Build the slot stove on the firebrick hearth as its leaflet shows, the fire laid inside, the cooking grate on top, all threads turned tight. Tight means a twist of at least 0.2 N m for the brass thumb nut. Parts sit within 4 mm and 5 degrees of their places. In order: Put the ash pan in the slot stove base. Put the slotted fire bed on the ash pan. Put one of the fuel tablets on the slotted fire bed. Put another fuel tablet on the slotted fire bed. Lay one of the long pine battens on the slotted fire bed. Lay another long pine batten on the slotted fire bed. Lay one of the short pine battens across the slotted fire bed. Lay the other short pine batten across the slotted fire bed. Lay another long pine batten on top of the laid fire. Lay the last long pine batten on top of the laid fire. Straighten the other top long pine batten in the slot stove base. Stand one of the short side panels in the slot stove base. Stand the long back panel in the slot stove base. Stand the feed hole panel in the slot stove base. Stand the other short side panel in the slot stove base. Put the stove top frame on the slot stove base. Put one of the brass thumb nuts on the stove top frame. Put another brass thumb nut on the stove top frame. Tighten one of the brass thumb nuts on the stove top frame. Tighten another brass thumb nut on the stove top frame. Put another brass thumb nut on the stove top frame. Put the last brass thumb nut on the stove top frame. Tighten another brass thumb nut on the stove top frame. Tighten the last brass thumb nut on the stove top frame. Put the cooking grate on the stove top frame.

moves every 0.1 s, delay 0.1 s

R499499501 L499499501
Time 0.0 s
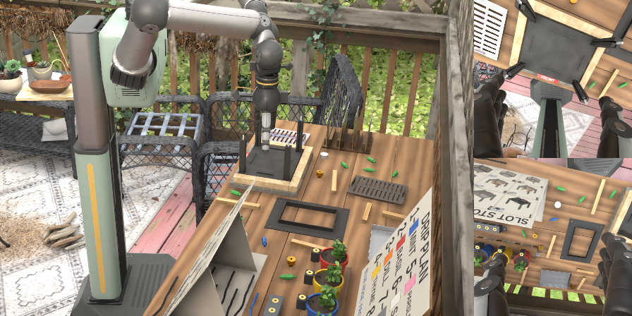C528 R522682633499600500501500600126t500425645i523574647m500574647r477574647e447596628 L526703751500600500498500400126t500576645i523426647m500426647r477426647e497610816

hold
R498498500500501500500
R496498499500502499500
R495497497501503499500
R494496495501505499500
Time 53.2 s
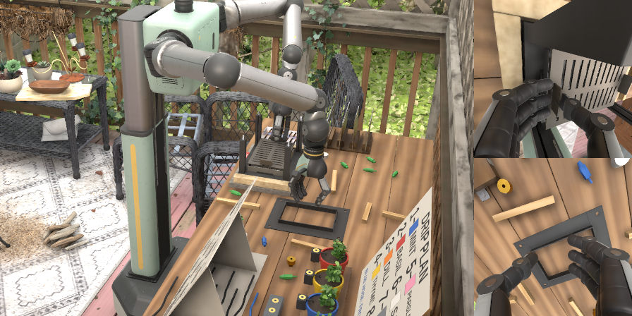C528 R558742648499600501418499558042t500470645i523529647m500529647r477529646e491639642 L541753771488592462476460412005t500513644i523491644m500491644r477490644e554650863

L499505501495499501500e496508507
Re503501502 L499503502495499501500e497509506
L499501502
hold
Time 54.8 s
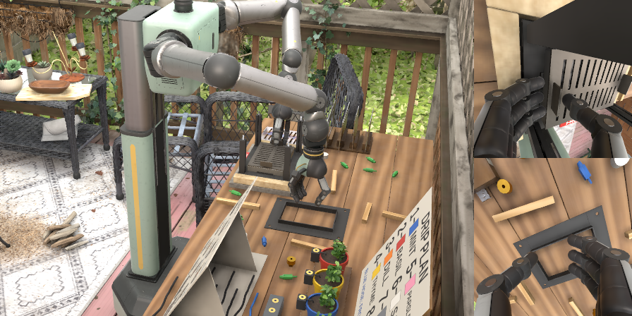C528 R558742648499600501418499558042t500470645i523529647m500529647r477529646e491639642 L541754771487590458477456413025t500522645i523479647m500480647r477476648e553651867

L502475519506488504500m500501499r500503499
L503484530510480506500t500502500i500498499m500498499r500504498
L505491535512476507500t500506500i500495500m500494500r500500499
L507494534512475506500t500509500i500491500m500491500r500494500
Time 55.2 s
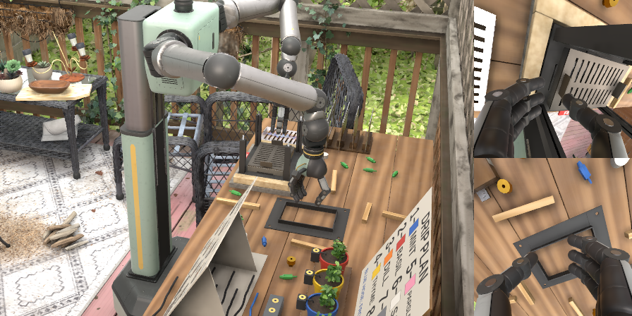C528 R558742648499600500418499558042t500470645i523529647m500529647r477529646e491639642 L543746782490594466504467406027t500523645i523478646m500478646r477477647e549645873

L512496530512474505500r500494500
L517496526512474505500
L522496521512474504500
L525495517512474502500e507488486
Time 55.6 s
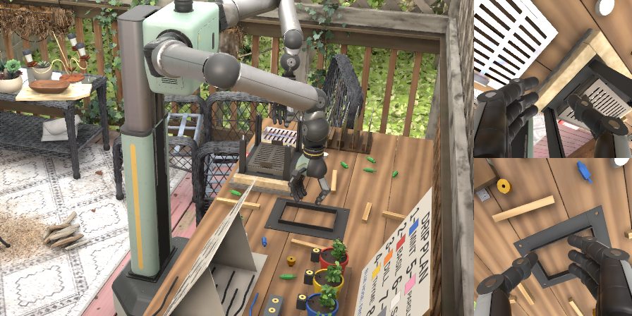C528 R558742648499600500418499558042t500470645i523529647m500529647r477529646e491639642 L549745793493597478538482409040t500530645i523471647m500472647r477471647e547643876

L528495513511474501500e509488482
L530495511511473500500
L529496509509475500500
L527497506508478499500
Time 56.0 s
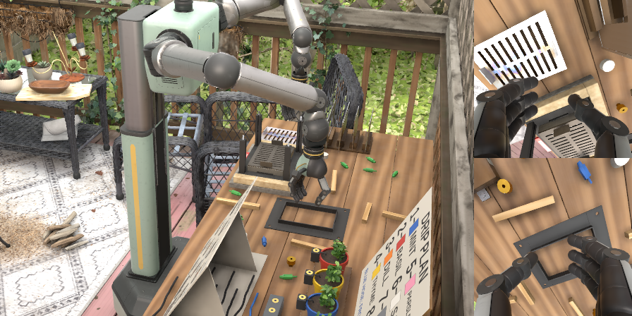C528 R558742648499600500418499558042t500470645i523529647m500529647r477529646e491639642 L563743799498600494574497433041t500530645i523471647m500471647r477471647e550639869

L520498504506484499500
L513498503504490499500
L506498502502495499500
hold
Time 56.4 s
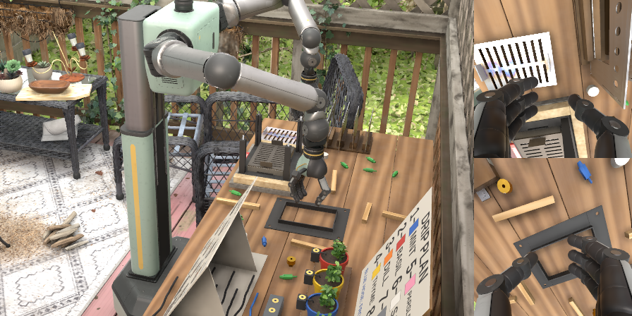C528 R558742648499600500418499558042t500470645i523529647m500529647r477529646e491639642 L570742801499600500584500446041t500530645i523471647m500471647r477471647e552638864

hold
hold
B498503496
B494510487
B490515480
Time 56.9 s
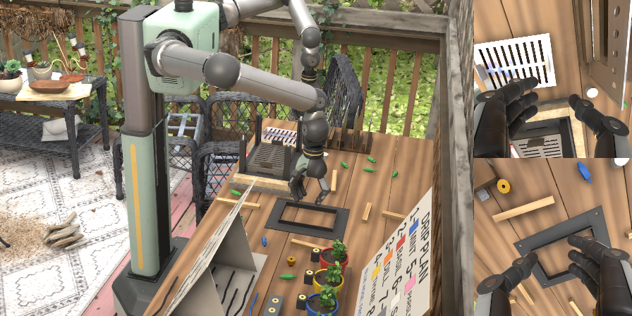C528 R557742648499600501419499558042t500470645i523529647m500529647r477529646e490639642 L570742800500600500584500446041t500530645i523471647m500471647r477471647e553638864

B491513483
hold
hold
B500500499
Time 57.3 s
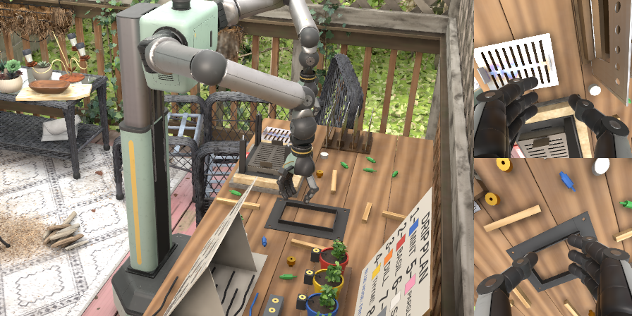C528 R549741650500600500421500562042t500470645i523529647m500529647r477529646e482639646 L569742802500600500582500442041t500530645i523471647m500471647r477471647e555638865

B499502497
B498503496
B497504495
B497505494
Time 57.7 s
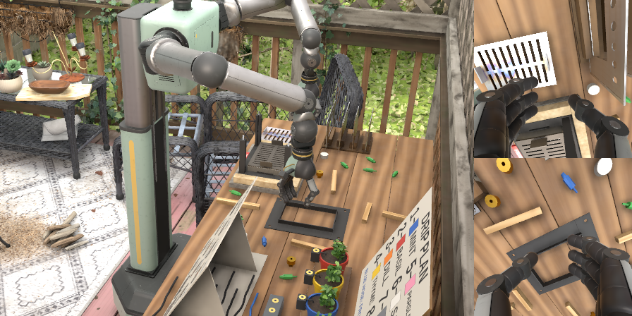C528 R549743648499600501422499562042t500470645i523529647m500529647r477529646e481639646 L570743800500600500581501442041t500530645i523471647m500471647r477471647e555638865

B497505494
B496506493
B496506492
B496507491
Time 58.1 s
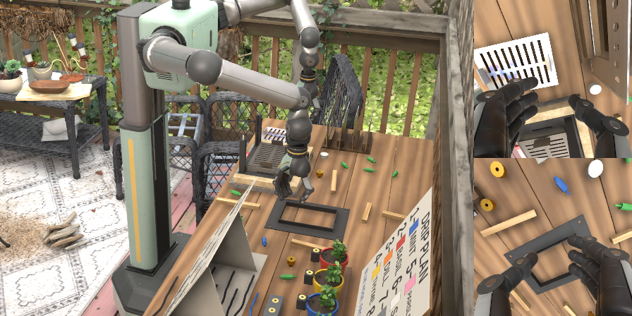C528 R546742649499600501423499564042t500470645i523529647m500529647r477529646e478639648 L569742801500600500580500440041t500530645i523471647m500471647r477471647e556638865

B495507490
B494508490
B494508489
B495508489
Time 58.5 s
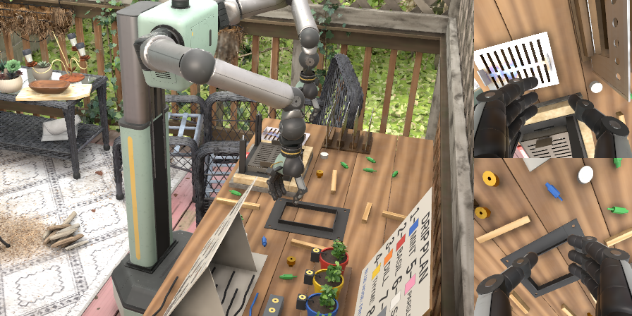C528 R541742650499600501425499566042t500470645i523529647m500529647r477529646e473639651 L568742800500600500578500438041t500530645i523471647m500471647r477471647e557638866

B495509489
B494509489
B494509488
B494509488
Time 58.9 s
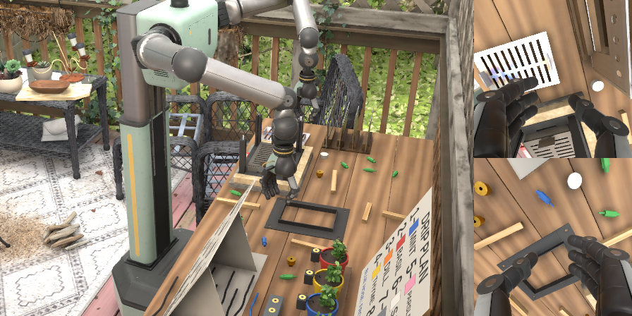C528 R535742651499600501427499569042t500470645i523529647m500529647r477529646e466639655 L568742800500600500576500435041t500530645i523471647m500471647r477471647e560638866

B494509488
B494508489
B494508489
B495509489
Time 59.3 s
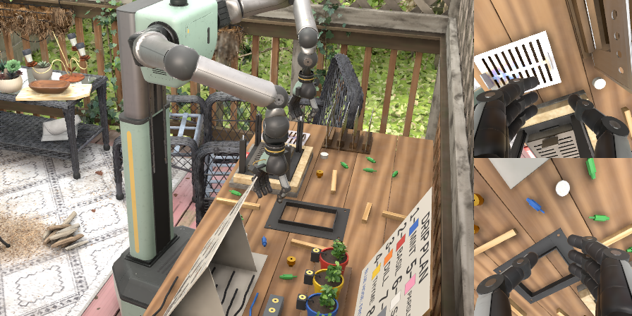C528 R529742652500600501429499571042t500470645i523529647m500529647r477529646e462639658 L567742800500600500574500433041t500530645i523471647m500471647r477471647e561638866

B495509489
B495508490
B495507491
B495507491
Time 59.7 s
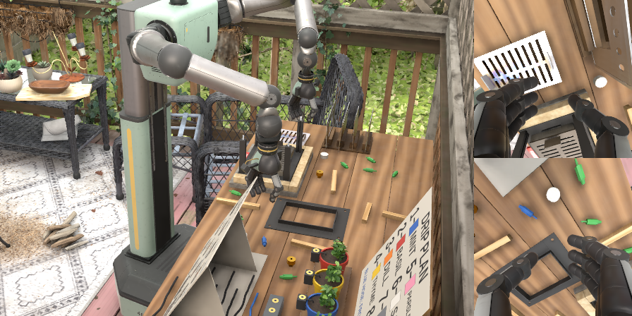C528 R524742654500600501432499573042t500470645i523529647m500529647r477529646e456639662 L567742801500600500571500430041t500530645i523471647m500471647r477471647e563638866

B495506491
B496505492
B497505494
B497505495
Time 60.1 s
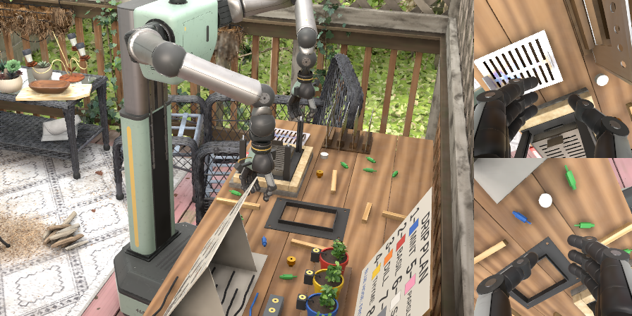C528 R519742655500600501434499575042t500470645i523529647m500529647r477529646e452639665 L566742800500600500570500428041t500530645i523471647m500471647r477471647e564638866

B498504495
B498503496
B499502497
hold
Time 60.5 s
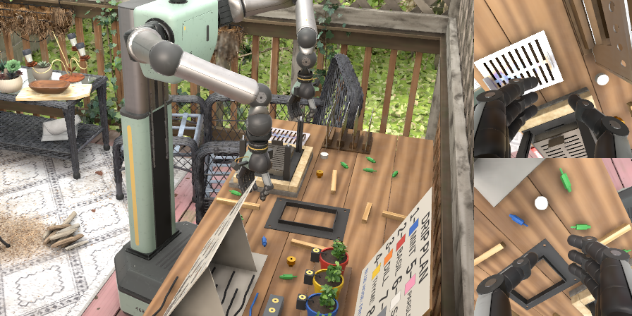C528 R518742656500600501435499576042t500470645i523529647m500529647r477529646e451639666 L566742801500600500569500427041t500530645i523471647m500471647r477471647e565638867

hold
hold
hold
hold
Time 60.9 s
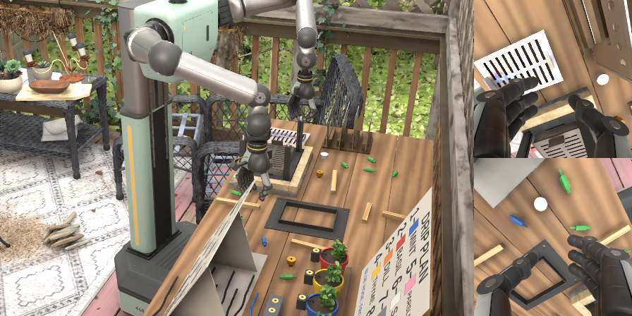C528 R517742655500600501435499576042t500470645i523529647m500529647r477529646e451639666 L566742800500600500569500427041t500530645i523471647m500471647r477471647e565638866

hold
hold
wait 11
R492510490500504500500 L507502491
R485520478500508500500e492521494 L516506480
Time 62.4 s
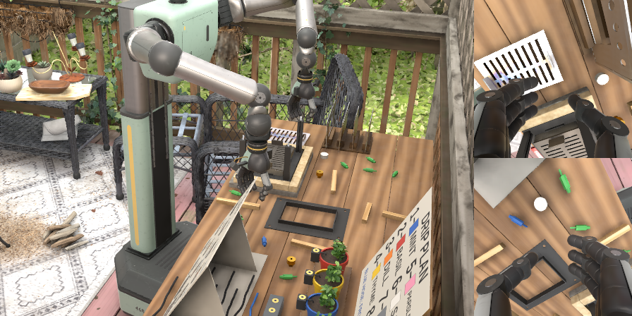C528 R516743654500600500437499577042t500470645i523529647m500529647r477529646e450640666 L568743799500600500569500427042t500530645i523471647m500471647r477471647e565638865

R480528470500511500500 L523509471
R480528470500511500500 L527511466500499500500
R484521477499509500500 L529511465
R489513486499506499500 L528511468
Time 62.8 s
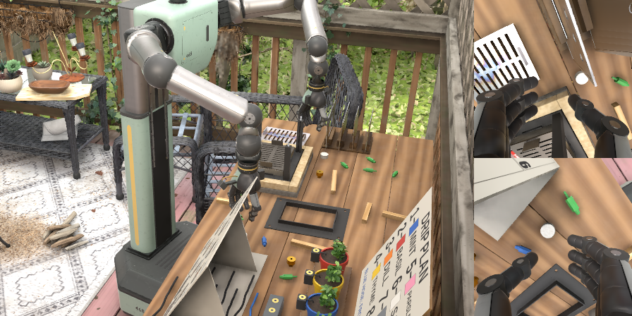C528 R508755642499600501449499586042t500470645i523529647m500529647r477529646e446648664 L579748785499600500569501428042t500530645i523471647m500471647r477471647e567641849

R494505494499503499500 L522514475
L515517482
L508517491
L503513498
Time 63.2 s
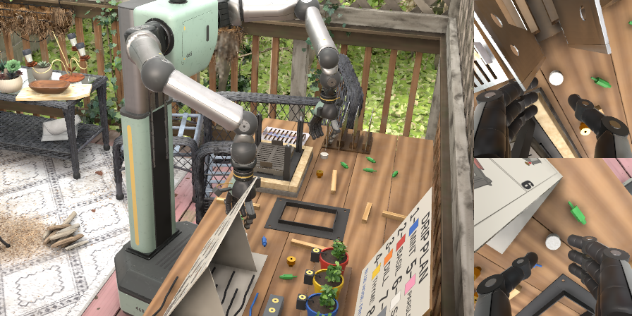C528 R507757640500600500452500587042t500470645i523529647m500529647r477529646e445649663 L587754776499600500569501428042t500530645i523471647m500471647r477471647e567645839

L501507502
L499502502
hold
hold
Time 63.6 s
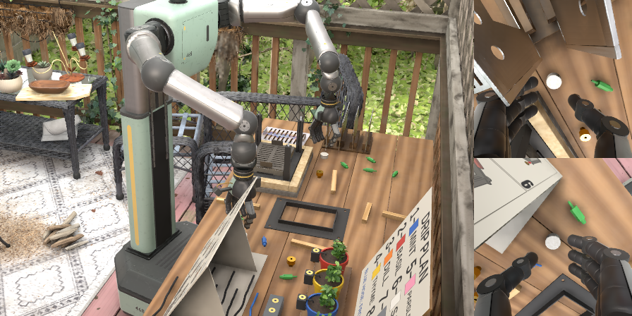C528 R507757640500600500451500587042t500470645i523529647m500529647r477529646e445649663 L587757776500600500569500428042t500530645i523471647m500471647r477471647e567648838

hold
hold
hold
L500499501
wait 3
R500511501
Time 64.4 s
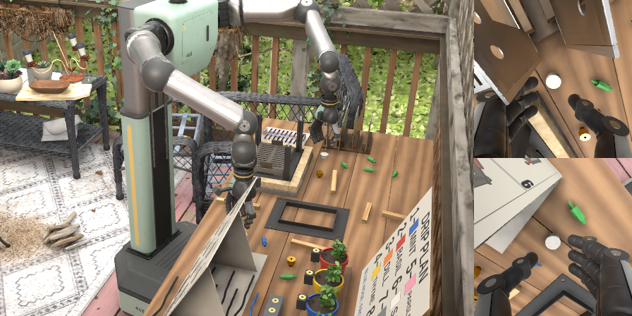C528 R507757640500600500451500587042t500470645i523529647m500529647r477529646e445649663 L587757776500600500569500428042t500530645i523471647m500471647r477471647e567648838

R500523501
R499526502
R499523501t500501500i500498500m500498500r500499500
R499517501500500500500t500505500i500495500m500495500r500496500
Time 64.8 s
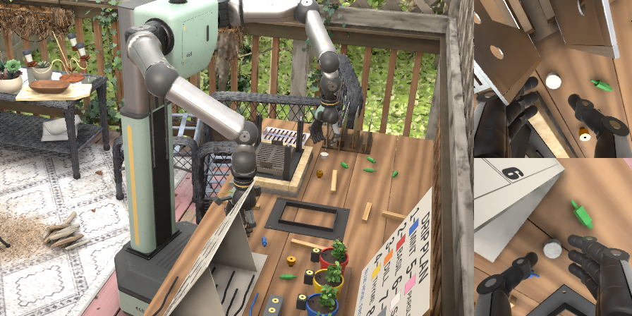C528 R507767640500600500451500587042t500470645i523528647m500529647r477529646e448655664 L587757776500600500569500428042t500530645i523471647m500471647r477471647e567648838

R500511502 L499499502
R500505502t500505500i500495500m500495500r500496500
R499501501t500505500i500495500m500495500r500496500
Rt500504500r500496500
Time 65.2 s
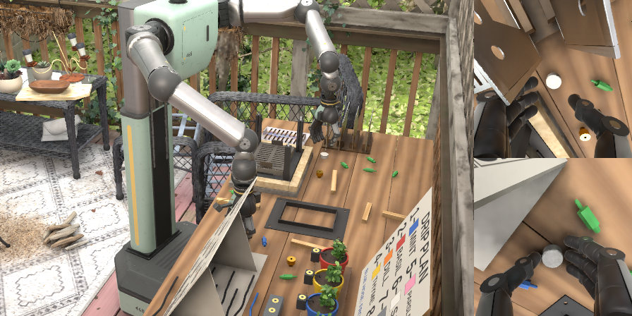C528 R507771640500600500451500587032t500474645i523523647m500524647r477525646e449657664 L587757776500600500569500428042t500530645i523471647m500471647r477471647e567648838

Rt500501500i500499500m500499500r500500501
Rt500506498i500497499m500497499r500497499
Rt500513496i500493498m500493498r500494498
Rt500516495i500492498m500491498r500492498
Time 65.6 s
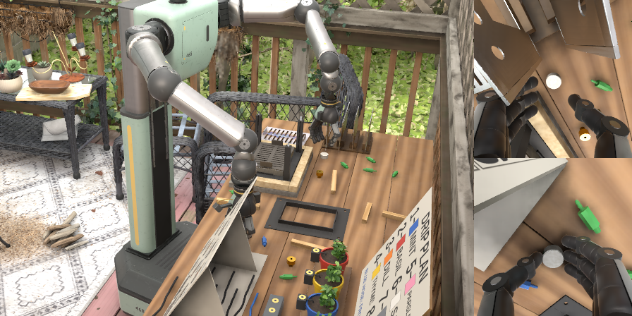C528 R507771640500600500451500587025t500479644i523519646m500522646r477521646e449657664 L587757776500600500569500428042t500530645i523471647m500471647r477471647e567648838

Rt500512496
R499496502t500507498i500498500m500491498r500497500
R500485506t500503500i500501501m500492498r500501501
R502473513t500501500i500502501m500492498r500503501
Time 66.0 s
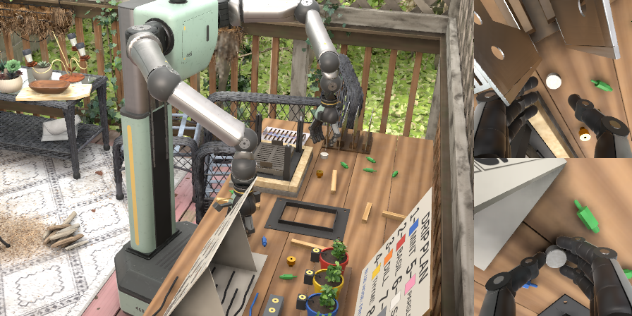C528 R507770640500600500451500587024t500482643i523514645m500524647r477516645e449657664 L587757776500600500569500428042t500530645i523471647m500471647r477471647e567648838

R506470528500498500500t500499500i500503501m500493498r500503501
R510473543500497500500m500494498r500503500e502483501
R512475549500496500500t500499501i500503501m500495499r500503501
R512476550500496500500
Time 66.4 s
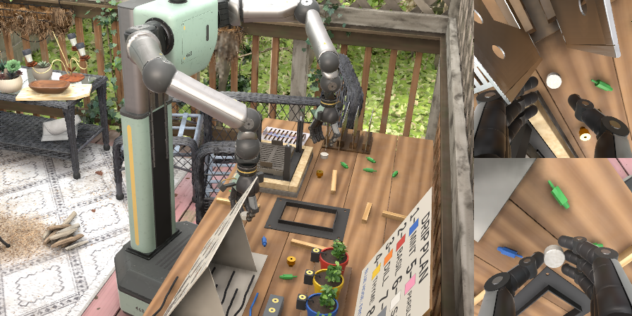C528 R511758654500600500449500586026t500479644i523516646m500522647r477519646e446650663 L587756776500600500569500428042t500530645i523471647m500471647r477471647e567648838

R511478550500497501500
R512477550501497500500i500501500m500497499
R511477549501496500500t500501499r500501500
R511476550500496500500i500501500m500498499e521487510
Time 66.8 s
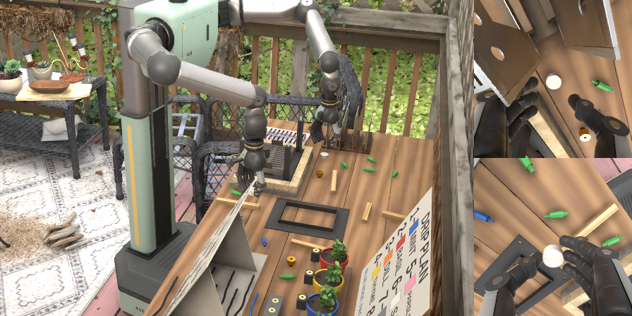C528 R516748675500600500444500583026t500477646i523518646m500521647r477520646e449645665 L587757776500600500569500428042t500530645i523471647m500471647r477471647e567648838

R511477550500497500500e523486511 Le499499497
R511477549501497500500
R512477549501496500500e527483516
R512477549500496500500t500502500e529477520
